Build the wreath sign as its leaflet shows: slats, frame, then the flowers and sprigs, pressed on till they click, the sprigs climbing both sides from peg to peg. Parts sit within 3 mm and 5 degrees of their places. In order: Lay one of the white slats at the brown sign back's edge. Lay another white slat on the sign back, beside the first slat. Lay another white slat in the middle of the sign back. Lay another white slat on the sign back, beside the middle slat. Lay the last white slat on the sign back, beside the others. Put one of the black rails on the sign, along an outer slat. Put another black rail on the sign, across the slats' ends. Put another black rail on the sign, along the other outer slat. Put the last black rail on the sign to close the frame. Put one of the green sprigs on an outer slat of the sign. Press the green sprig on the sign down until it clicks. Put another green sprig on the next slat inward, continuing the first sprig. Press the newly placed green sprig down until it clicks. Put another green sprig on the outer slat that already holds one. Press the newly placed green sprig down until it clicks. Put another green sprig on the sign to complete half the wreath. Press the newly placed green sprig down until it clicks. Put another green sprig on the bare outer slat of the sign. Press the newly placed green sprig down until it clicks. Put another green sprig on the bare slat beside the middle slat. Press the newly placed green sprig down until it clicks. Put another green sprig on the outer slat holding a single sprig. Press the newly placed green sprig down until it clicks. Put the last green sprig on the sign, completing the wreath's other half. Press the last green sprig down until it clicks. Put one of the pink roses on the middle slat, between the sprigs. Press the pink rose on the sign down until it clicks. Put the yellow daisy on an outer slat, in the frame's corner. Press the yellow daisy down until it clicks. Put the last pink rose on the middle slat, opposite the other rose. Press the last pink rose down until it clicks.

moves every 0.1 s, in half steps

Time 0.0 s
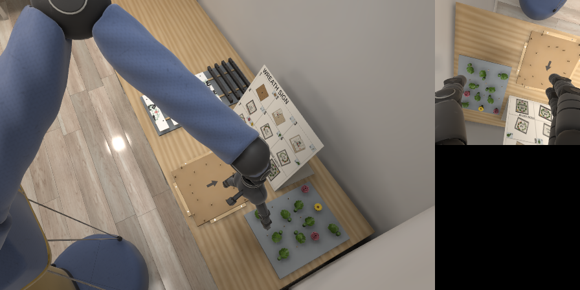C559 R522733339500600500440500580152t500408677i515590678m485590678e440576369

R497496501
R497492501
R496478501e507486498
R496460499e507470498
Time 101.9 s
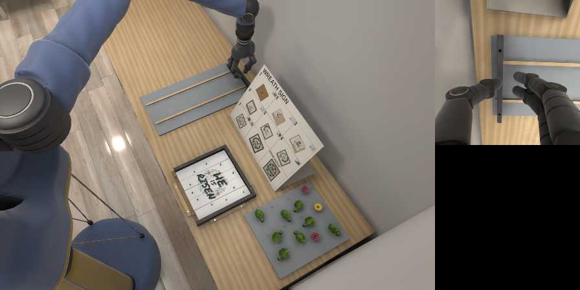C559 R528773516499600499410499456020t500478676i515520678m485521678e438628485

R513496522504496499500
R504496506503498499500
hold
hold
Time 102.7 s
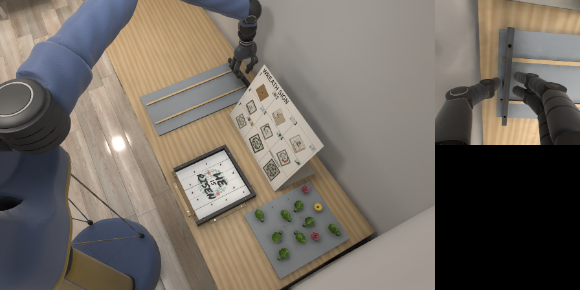C559 R530779519500600500411500454020t500478676i515520678m485521678e442634484

R498532495
R497520497
R497508497
hold
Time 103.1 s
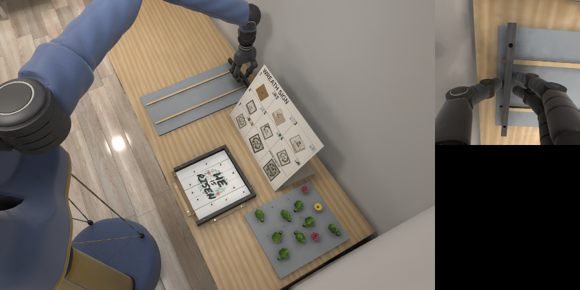C559 R530785519500600500411500454020t500478676i515520678m485521678e443638484

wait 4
R499494497
hold
hold
hold
Rt500504500i500494499m500495500
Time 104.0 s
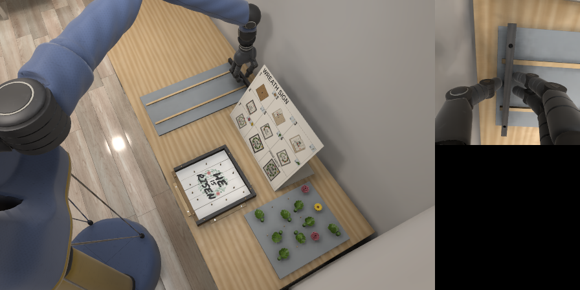C559 R530784519500600500411500454020t500478676i515520678m485521678e443638484

hold
Rt500504500i500494500
Rt500504500i500496500m500495500
Rt500499500i500501500m500495500
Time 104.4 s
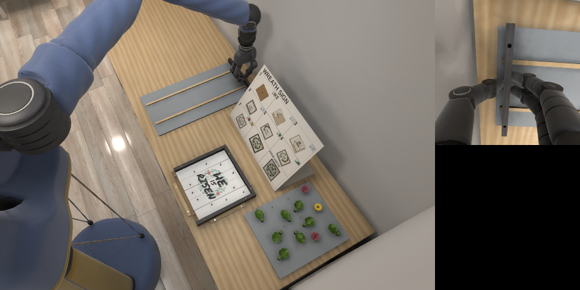C559 R530784519500600500411500454011t500482677i515516679m485516678e443638484

Rt500501500i500499500m500499500
Rt500512495i500490496m500492496
Rt500524489i500481493m500484493
Rt500531483i500476488m500478489
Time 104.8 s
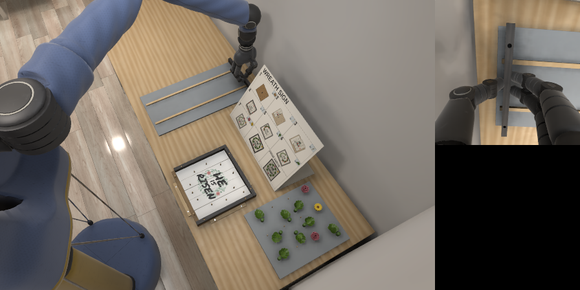C559 R530785519500600500411500454008t500484676i515514678m485514678e443638484

hold
Rt500529485i500476489m500477489
Rt500528485
R497492497
R497486497e513500494
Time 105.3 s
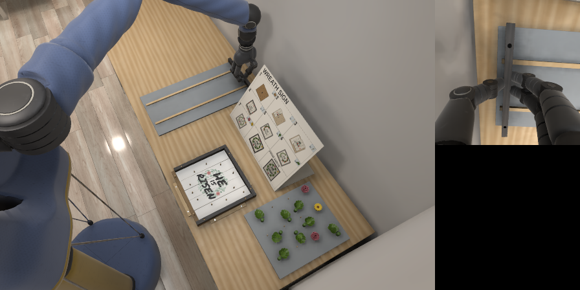C559 R530784519500600500411500454007t500484675i515514678m485514677e443638484

R496470499e512486496
R498450499
R477446488
R437458467
